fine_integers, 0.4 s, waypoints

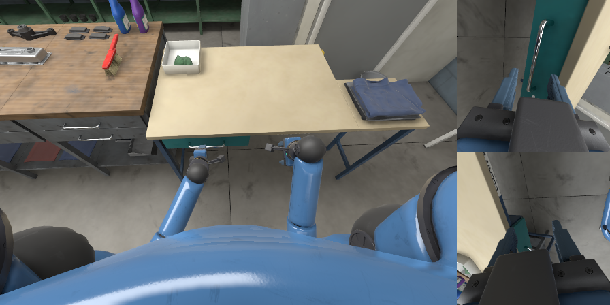R 423 -239 884, 44 0 -90, -90 0 -44, 60. L 505 89 772, 74 0 -68, 68 0 74, 51. Base. Camera 95 -4 1511, 48 -3 -88, -6 -100 0
42347,-23939,88429,-19668,19684,-4559,5974,50493,8868,77239,17348,17277,7583,5074,0,0,0

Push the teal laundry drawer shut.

42336,-23932,88436,-19668,19685,-4562,5974,47183,11171,80424,17982,17910,6782,6775,14,1,0
